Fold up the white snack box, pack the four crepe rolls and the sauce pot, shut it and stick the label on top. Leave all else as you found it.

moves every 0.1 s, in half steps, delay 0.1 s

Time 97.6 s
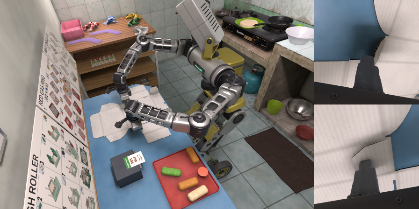C543 R434704470499600500464499593000e466630532 L454694419487593534466463587000e529647376

L482496542501500502500
L484498541489500497500
L483504544480500493500
L484512541476500490500
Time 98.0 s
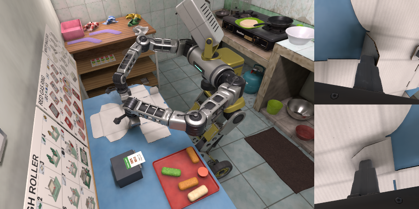C543 R434704470499600500464500593000e466630532 L450694429488595530466468588000e522645383

L484520537475500489500
L485528531474500490500
L490532526474500491500
L493536520476500490500
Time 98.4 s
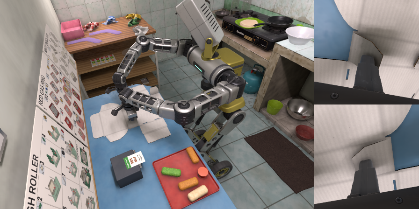C543 R434704470499600500464500593000e466630532 L447699437495599511464488592000e513643396

L494534510480500493500
L496530505485500494500
L498518501
R502504499 L500504500
